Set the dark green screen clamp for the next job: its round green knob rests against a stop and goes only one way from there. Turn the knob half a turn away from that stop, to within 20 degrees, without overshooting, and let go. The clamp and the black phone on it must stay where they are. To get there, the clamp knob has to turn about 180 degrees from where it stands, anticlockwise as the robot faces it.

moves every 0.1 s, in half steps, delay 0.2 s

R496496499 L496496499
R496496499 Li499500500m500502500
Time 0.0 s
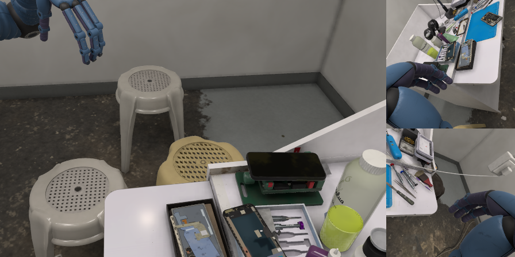C540 R448595244500600500582500443116t515473639i523611642m506611642r489611637e322570199 L437590421500600500418500557116t515527639i523389642m506389642r489388637e374617516

Li497500500m499521499r500512501
Li495500500m499554482r499551491
Li494500500m500566458r500572464
Li495500500m501548444r502559437
Lr502526446
hold
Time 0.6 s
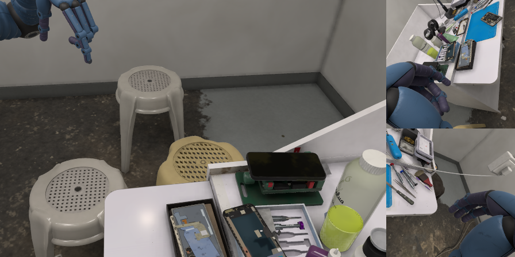C540 R448595244500600500582500443116t515473639i523611642m506611642r489611637e321570199 L437590421500600500418500557086t515527639i515389642m506464591r490468586e374617516

Lm501501495
Lt500499500i500501500
L504498508499504496500t500496501i500504500
L510498519496512488500t500493502i500507500
L518502528493520483500t500490502i500509500
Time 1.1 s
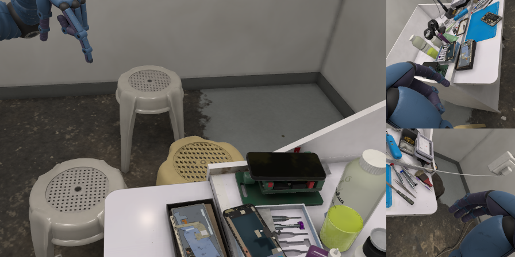C540 R448595244500600500582500443116t515473639i523611642m506611642r489611637e322570199 L437590422501600500418501558083t515526639i515391642m507466581r491469571e374617516

L525506532491526478500t500489502i500510500
L531508532492528476500t500491504i500511500
L535510527492528474500t500489501i500511500
L537514522493528472500t500489500i500510500
L538518514491526471500t500490498i500510500
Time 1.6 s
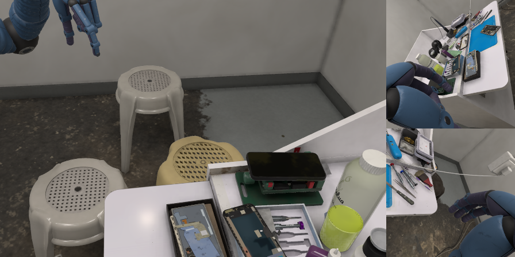C540 R448595244500600500582500443116t515473639i523611642m506611642r489611637e322570199 L446592429519598491435520574058t515509645i515408642m507466581r491469571e366633514

L540522508493524472500t500495499i500510500
L544526503494524470500i500511500
L549530494494524468500t500495499i500511500e481546481
L552532487495522466500t500494501i500511500
L557538478497520467500t499492501i500506500
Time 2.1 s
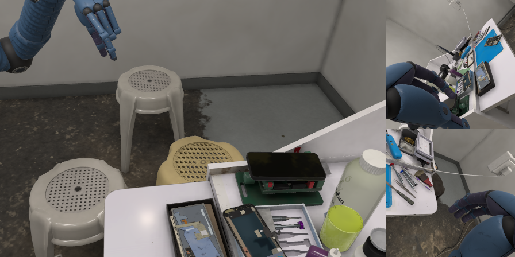C540 R448595244500600500582500443116t515473639i523611642m506611642r489611637e322570199 L459599430540589478461538584040t515500643i515425642m507465581r491469571e361647509

L562544469500518466500t499490501i500505500
L567548460502516465500t499488501i500504500
L568552452505514463500t499499500i500501500m500501500
L571552445507510464500t499496501i500505499m500502498r500499497
L570552440508508467500t499498500i500501500m500502500r500500499
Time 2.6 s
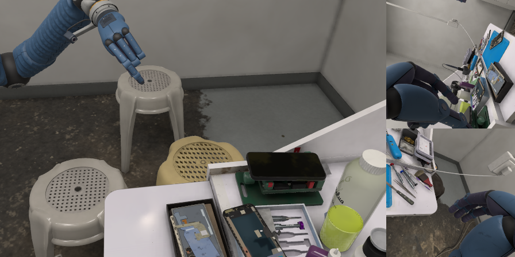C540 R448595244500600500582500443116t515473639i523611642m506611642r489611637e322570199 L480612420563571470491545589028t516492644i515434642m507464580r491469571e361657502

L569554438513504471500t499495500
L568554435517500470500
L568552435521498471500t499495500i500499500r500500501
L569552438524496475500t499495500
L565548443530494477500t499495500
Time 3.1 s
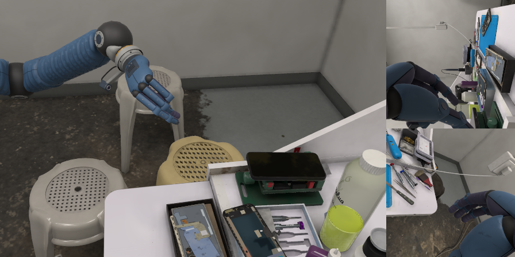C540 R448595244500600500582500443116t515473639i523611642m506611642r489611637e322570199 L500627403580556478503532595024t516488644i515435642m507464580r491469570e369659495

L560542451533490480500t499497500i500503499m500502500r500500499
L550534463533490486500t499497500i500504499m500501497r500499497
L541524474531492490500i500499500m500502500r501500500
L530514483525492494500t498496501i500502500m500502499r501500500
L518506492516494497500t499498500i500498501m500501501r500501502
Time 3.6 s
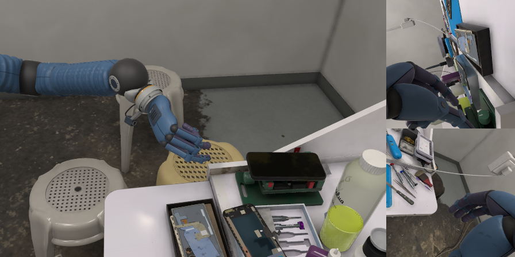C540 R448595244500600500582500443116t515473639i523611642m506611642r489611637e322570199 L514637395587548497500507600020t516485644i515437641m506464579r491468569e382653492

L506502496509498499500m500501501
L500496500
Lt499498500i500499500
hold
hold
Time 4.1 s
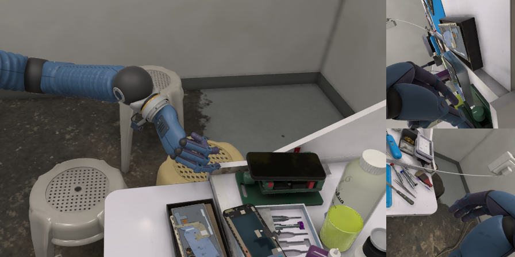C540 R448595244500600500582500443116t515473639i523611642m506611642r489611637e321570199 L517638394588547503497499600020t516484645i515434642m506464580r491469571e385651491

hold
hold
L496494499
L494492500
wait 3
L514502490510500502500
L530508481523500502500e547472481
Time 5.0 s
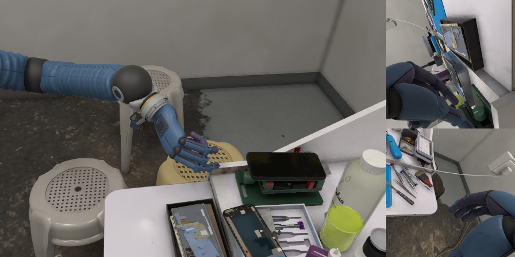C540 R448595244500600500582500443116t515473639i523611642m506611642r489611637e322570199 L516638394588547503497499600020t516484645i515434642m506464580r491469571e385651491

L543508475531500503500e564462470
L546512472535502504500e569462461
L546510474537502505500e569466455
L542514479538502505500e563476450
L536512489538500505500e554482451
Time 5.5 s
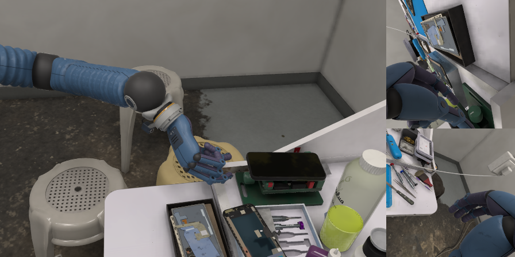C540 R448595244500600500582500443116t515473639i523611642m506611642r489611637e322570199 L528642388587548515498472596020t516484645i515434642m506464580r491469571e400642484

L531512496537500505500
L523508500525500502500
L515506501512500502500
L506502502
hold
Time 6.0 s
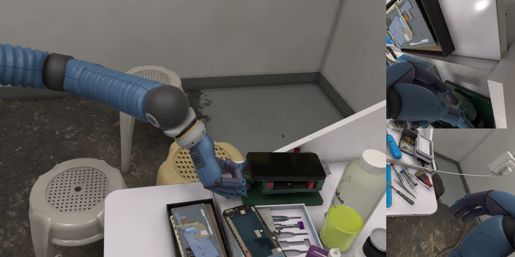C540 R448595244500600500582500443116t515473639i523611642m506611642r489611637e321570199 L535645388585545527500448586020t516484645i515434642m506464580r491469571e410638475

hold
hold
L496498501500502500500t499497500i500503500
L496500501t499493500i500507500
L497500501500502500500t499490500i500510500
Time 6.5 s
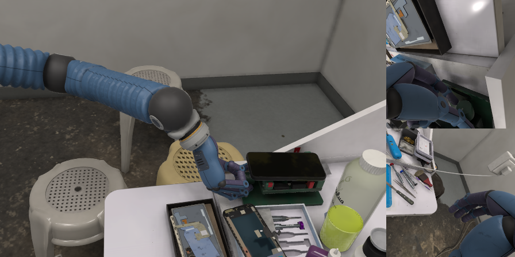C540 R448595244500600500582500443116t515473639i523611642m506611642r489611637e321570199 L536646388585545527501448585020t516484645i515435642m506464580r491469571e410638475

L497498501t499489500i500505500
Lt499499500i500502499
L497496501498500499500t500495500i501506497m500502499r500499498
Lt500490501i501511496m501500496r500500496
L497496501498500499500t500486500i501513495r500500496
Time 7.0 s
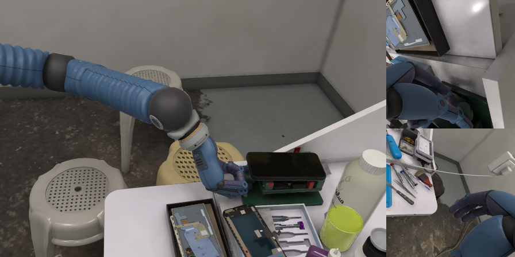C540 R448595244500600500582500443116t515473639i523611642m506611642r489611637e321570199 L536647388585545526502448586013t516480644i515440642m506464580r491469570e409638476

L497496503490500498500m500500496r500500496
L497494503482500498500t500488500i502513496m500500496r500499496
L496494505472500496500m500500496r500499496
L497496508463500495500t501488500m500500496r500499497
L497498508461500497500i501513495r500499497
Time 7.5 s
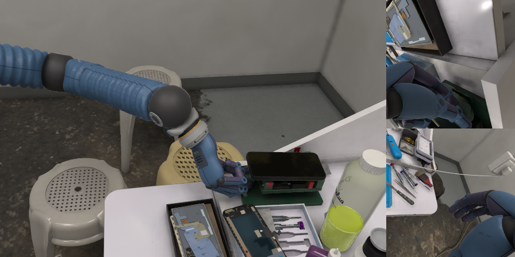C540 R448595244500600500582500443116t515473639i523611642m506611642r489611637e321570199 L536646388586547520501459591009t515476645i516443642m506463577r491468563e406639478

L497498508461500497500
L497498508460500494500m501500496r500499497e465546502
L497500508460500494500
L498502506462498495500t502487500r500498498
L498502506462498495500
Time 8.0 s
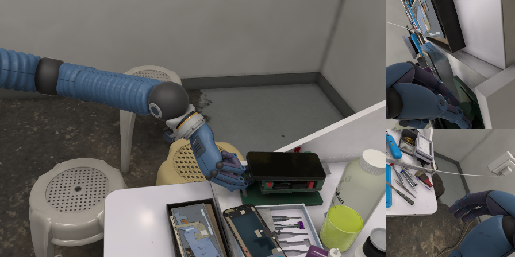C540 R448595244500600500582500443116t515473639i523611642m506611642r489611637e322570199 L535646389588548501500497600010t515477645i515443642m506462575r491466558e397648482

L498502506459500496500
L499502504459500496500
L499504504462500495500
L497504503462500495500e471552475
L499504504465500496500
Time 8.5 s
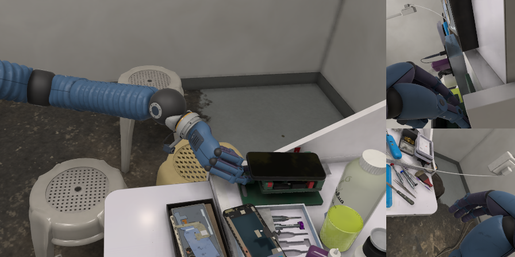C540 R448595244500600500582500443116t515473639i523611642m506611642r489611637e322570199 L535646390589543487500529596010t515478645i516443642m506462574r491465558e389658481

L499504504474498497500
L497502501486498497500
Lt503487500i501512496m500500496
L499500497498500499500
hold
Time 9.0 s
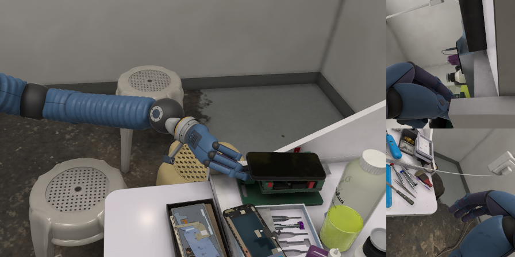C540 R448595244500600500582500443116t515473639i523611642m506611642r489611637e322570199 L535646391591537480501546589010t515477645i515443642m506462574r491465558e384666477

L499500497m500500496
hold
Lt501494500i500506498m500500499
Lt501500500i500501500m500500501
L499500497502500501500t500501500i500499500
L498496499
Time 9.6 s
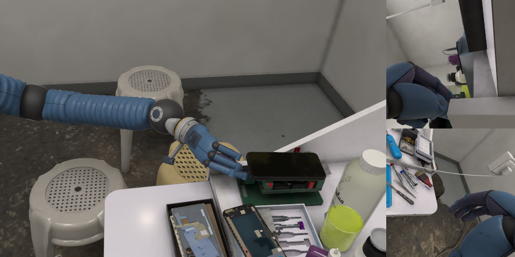C540 R448595244500600500582500443116t515473639i523611642m506611642r489611637e322570199 L535647390591537479501547588011t516478645i515442642m506462571r491465558e384666476

L498494499506500500500t500501500i501499500
L499492497515500501500t500501500
L498492495525500502500t499505500i500496500m500500501r500500501
L498490493533500503500i500494499m500502504r500502506
L498490493537500505500t499505500m500502505r500502506
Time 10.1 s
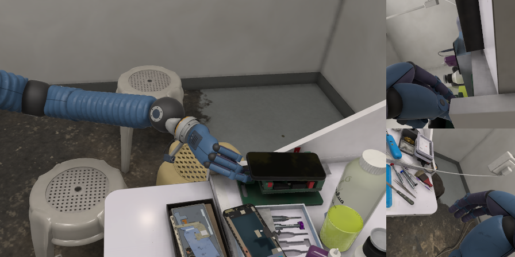C540 R448595244500600500582500443116t515473639i523611642m506611642r489611637e322570199 L536647390590541485501535594017t516482645i515437642m506462572r491465558e387661480

L498492493538500505500t499501500i500498500m501500503r500502507
L498492493538500505500t499499500m501500503r500502506
L496494494540500506500r500502506
L496492494538500505500
L498492493539500503500
